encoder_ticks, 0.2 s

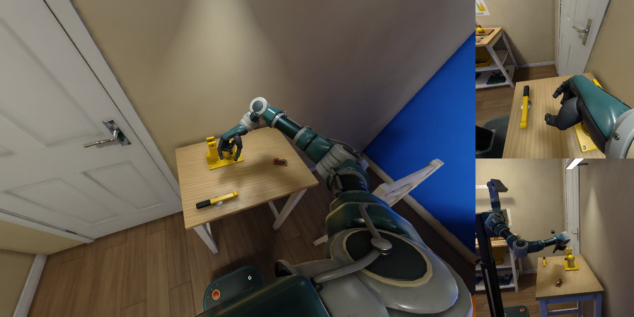R joints 50 45 -48 78 109 -82 -28, 512 -144 151, -50 29 -81, 50 87 0, 25, tips 15 19 124, 15 74 126, 6 44 75, -10 40 66, -22 39 59. Torso joints 786. Camera 124 -32 651, 58 -22 -78, -36 -93 0
2619,2561,1503,2937,3291,1111,1735,25,15,19,124,15,74,126,6,44,75,-10,40,66,-22,39,59,786

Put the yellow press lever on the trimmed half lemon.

2648,2528,1477,2907,3291,1048,1659,25,15,20,125,15,75,126,6,44,75,-10,41,66,-21,39,59,786
